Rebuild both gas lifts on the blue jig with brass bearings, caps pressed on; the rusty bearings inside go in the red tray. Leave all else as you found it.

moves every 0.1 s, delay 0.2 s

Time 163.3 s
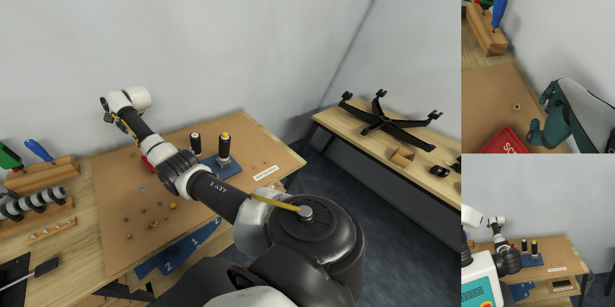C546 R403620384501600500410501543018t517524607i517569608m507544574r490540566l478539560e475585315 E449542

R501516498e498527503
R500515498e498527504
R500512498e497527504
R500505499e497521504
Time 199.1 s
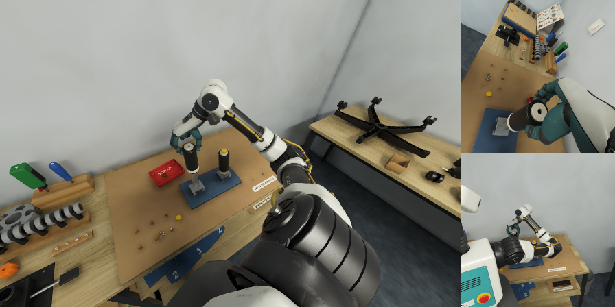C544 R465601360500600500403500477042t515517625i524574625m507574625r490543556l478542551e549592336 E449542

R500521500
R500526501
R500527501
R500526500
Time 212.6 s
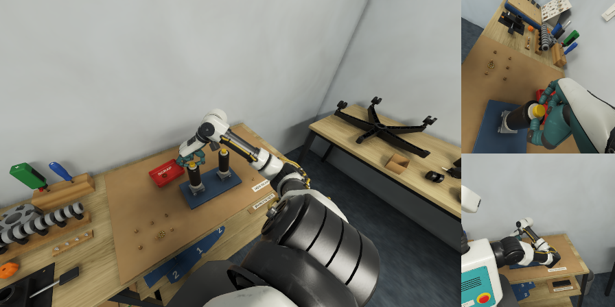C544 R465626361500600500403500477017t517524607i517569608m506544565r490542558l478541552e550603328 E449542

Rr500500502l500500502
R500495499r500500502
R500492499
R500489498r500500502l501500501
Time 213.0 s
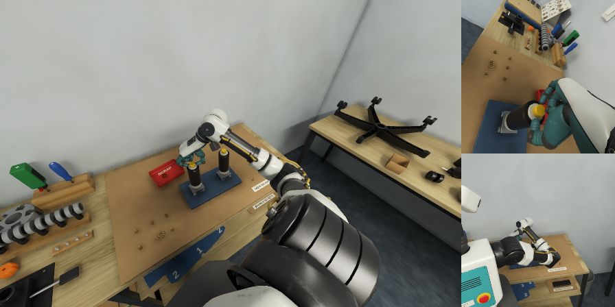C544 R465626361500600500403500477018t517524607i517569608m506544573r490541564l478540557e550603328 E449542

R499488498
R494490497l500500501
R489493496
R486497495
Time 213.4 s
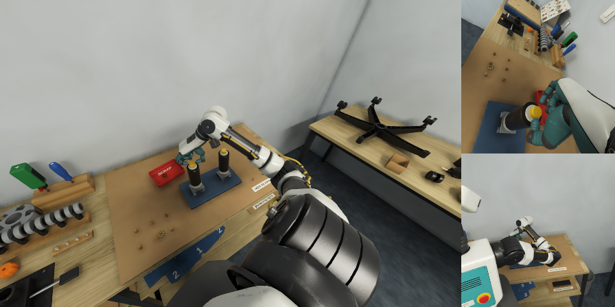C544 R465623361500600500403500477018t517524607i517569608m506544574r490541566l479540558e550601329 E449542

R487501496
R492504497
R497506498
R500508499
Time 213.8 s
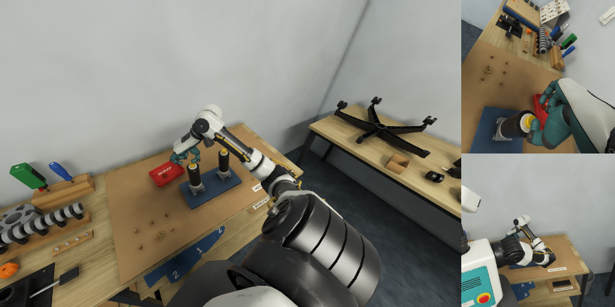C544 R460622360500600500403500477018t517524607i517569608m506544574r490541566l478540559e542607327 E449542

R500511498
R500514498
R499515499
R498516499t502498504
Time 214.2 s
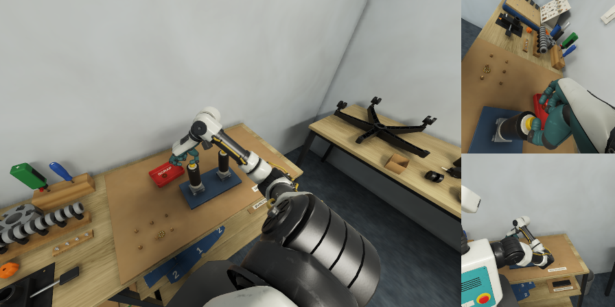C544 R459624360500600501403501477016t516525604i517569608m506544574r490541566l478540559e540608327 E449542

R497516499t503497505
R497516499t503497506
Rt503496507
Rt503495507
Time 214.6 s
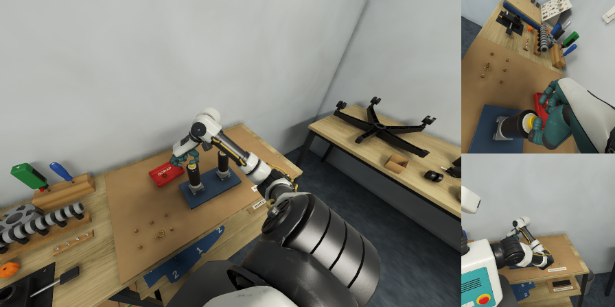C543 R459624361501600502403501477015t515527602i517569608m506544574r490541566l478540559e539609327 E449542

Rt503495508
R497515498t502497506
R497511498t501499504i500497499r500500499
R497505498t501502503i501495499m500500497r500500497l501500498
R498493498t501504502i501494498
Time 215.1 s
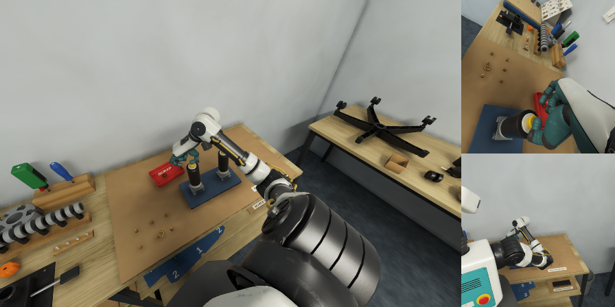C543 R459624361501600502403502477015t516526603i517569608m506544574r490541566l478540559e539609327 E449542

R499481501i501495498m500500497r500500497l501501497
R507475511t501499501i500502501m500500502r500500502l500500502
R516478522i499504502r500500502l500500502
R523487532500500501500t500497501l500499503
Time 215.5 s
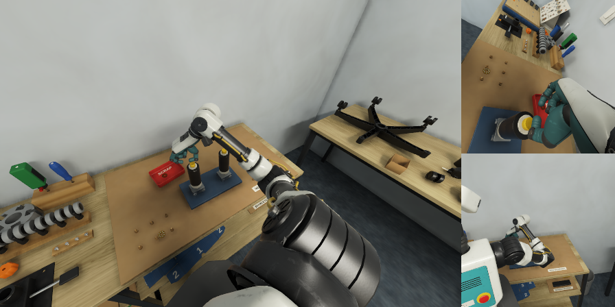C544 R460619361501600500403501477009t517529605i518563606m506544571r490541563l479540557e541607327 E449542

R525495536r500500501
R521500531m500500501
R515500522
R507500510
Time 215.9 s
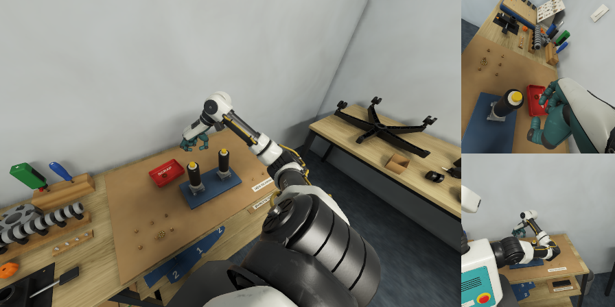C544 R469616375500600500403500477014t517527606i517568608m506544574r490540566l479539560e547596334 E449542

hold
hold
R500498498
hold
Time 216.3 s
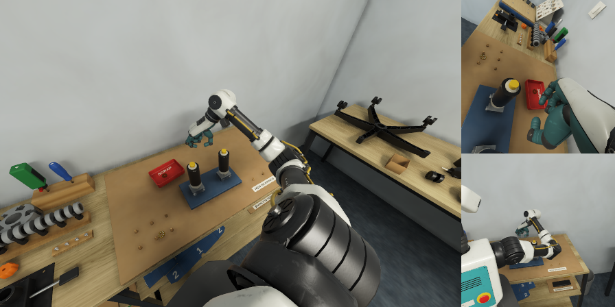C544 R472616379500600500403500477014t517526606i517568608m506544574r490540566l479539560e548593335 E449542

hold
B500500495
B500501481
B501502463
B501502452
B501502451
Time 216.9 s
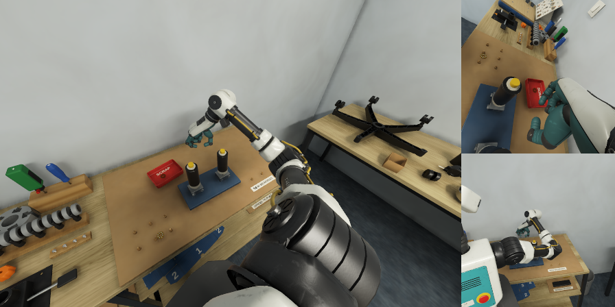C544 R472616379500600500403500477014t517526606i517568608m506544574r490540566l479539560e550593334 E449542

B501501461
B501501478
hold
hold
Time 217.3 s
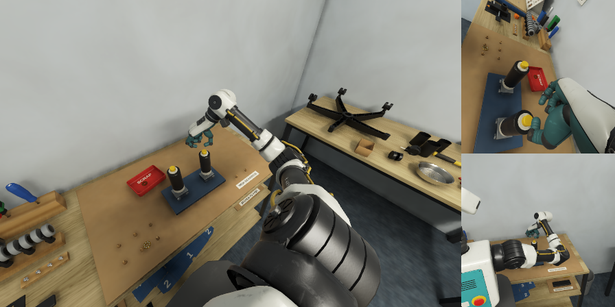C544 R472616379500600500403500477014t517526606i517568608m506544574r490540566l479539560e548593335 E449542

hold
hold
hold
R499511500
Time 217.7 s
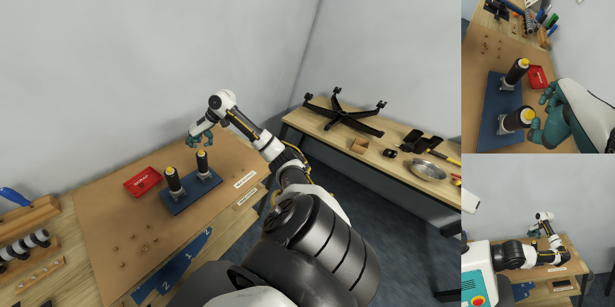C544 R472616379500600500403500477014t517526606i517568608m506544574r490540566l479539560e549593335 E449542

R498523501
R498524501
R499517500
R500508499
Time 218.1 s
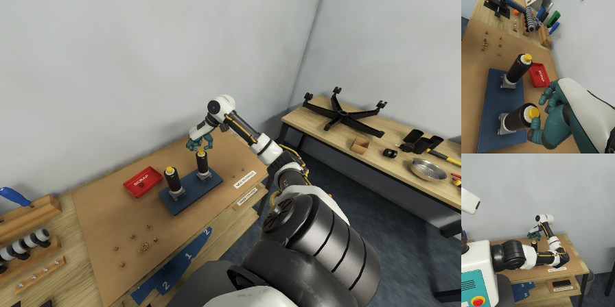C544 R471623380500600500403500477014t517526606i517568608m506544574r490540566l479539560e547596334 E449542

hold
hold
hold
hold
hold
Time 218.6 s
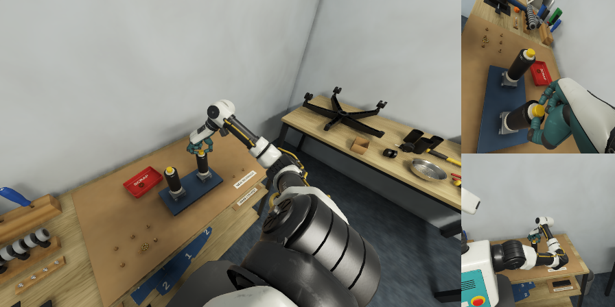C544 R471626380500600500403500477014t517526606i517568608m506544574r490540566l479539560e547598332 E449542

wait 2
Rt500505500i500495500
hold
Ri501495500
Rt500498500i501495500
Rt501501499i501496498
Rt501512494i502487492m500500497r500500498l500500498
Rt503522488i504480486r500500497
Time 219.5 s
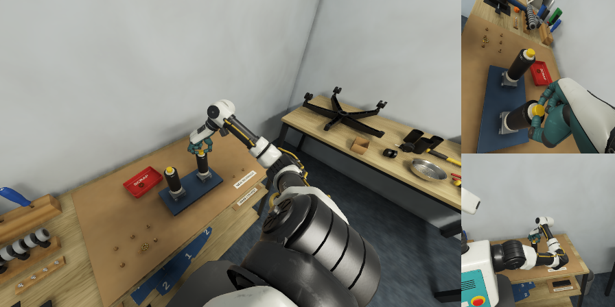C544 R471626380500600500403500477009t517529606i518563608m506544574r490540566l479539560e547598332 E449542

Rt502521489m500500497l501500497
Rt503524486i505477485m500500497r500500497l501501497
Rt503526485i505475483m500500497r500500497
Rm500500497l500500498
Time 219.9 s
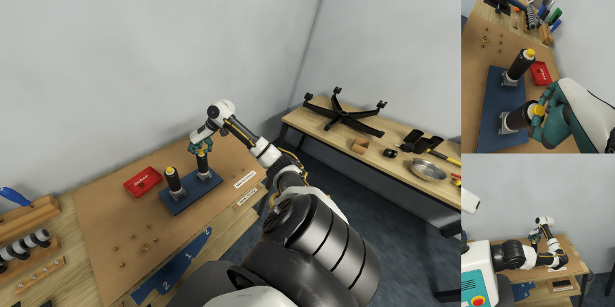C544 R471626380500600500403500477007t518531606i518562608m506544571r490540563l479539557e547598332 E449542

Rm500500497r500500497l500500498
Rm500500497l500500498
hold
Rm500500497r500501497l500501498
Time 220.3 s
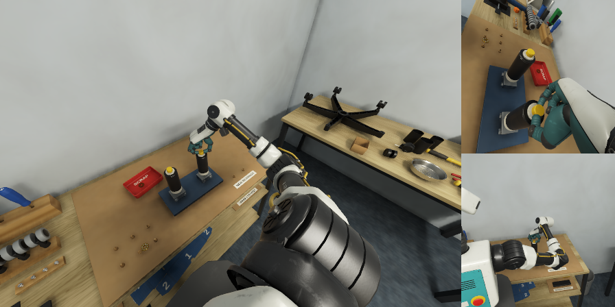C544 R471626380500600500403500477006t518531606i518562608m506544567r490540560l479540554e547598332 E449542

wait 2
Rm500501498r499501499l500501499
hold
R500497498
R500496498r500501499
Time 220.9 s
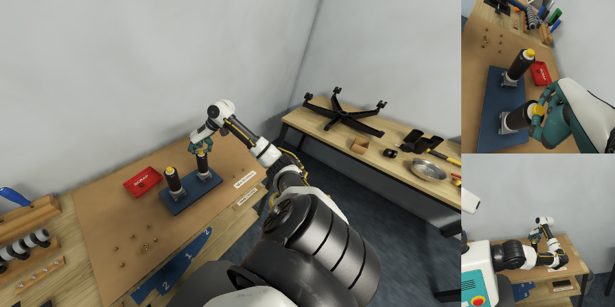C544 R471626380500600500403500477007t518532607i518562608m506544563r490542557l478541552e547598332 E449542

R500493498
R500491498
R500488498
R501486498
R501490498
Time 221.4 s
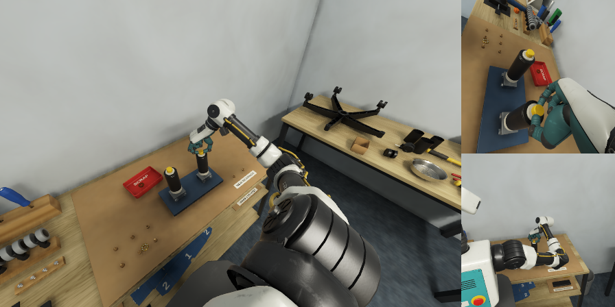C544 R471625380500600500403500477007t518532607i518562609m506545562r490543556l478542551e547598332 E449542

R500491499
R499490500
R500490499
R500490498
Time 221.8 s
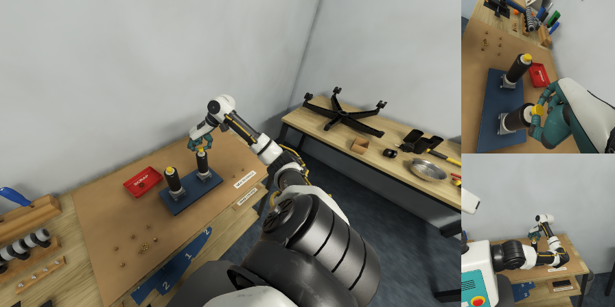C544 R471621380500600500403500477007t518532607i518562609m506545562r490543556l478542551e547596334 E449542

R500492498
hold
hold
hold
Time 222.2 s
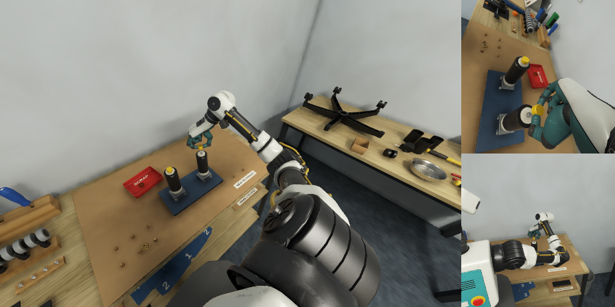C544 R471618380500600500403500477007t518532607i518562609m506545562r490543556l478542551e547595335 E449542

R500494499t501521486i504478484r500501500l500500499
R501489500t501517489i504481487r500501499
R505485506t500513492i502485490
R510487513t500511494i502487492
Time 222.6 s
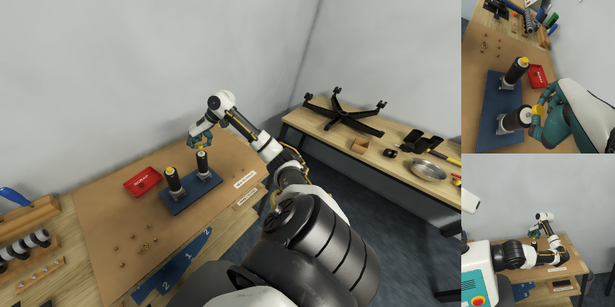C544 R471617380500600500403500477007t518532607i518562609m506545562r490543556l478542551e547595335 E449542

R519500521t500509495i503489494
R527515526t500508495i502490494
R533527524t500507496i502491495
R534534517t500506497r500500501
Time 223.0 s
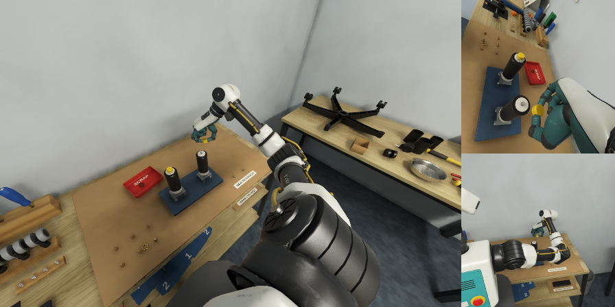C544 R477615387500600500403500477007t518531607i518562609m506545562r490543555l478542550e547591337 E449542

R532539510i502492496
R530542504t499505497
R526545500i501492496
R522547499
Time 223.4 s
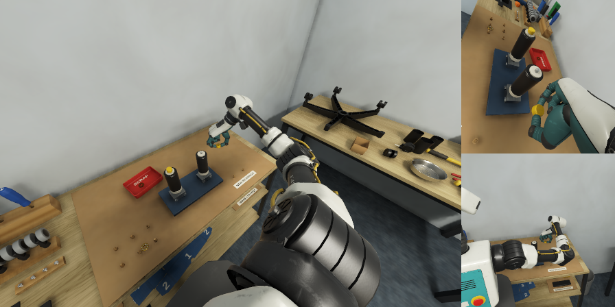C544 R489628394500600500403500477007t518531607i518562608m506545562r490543556l478542550e553589335 E449542

R517549497i501493496
R513549497
R509549497
R505545498
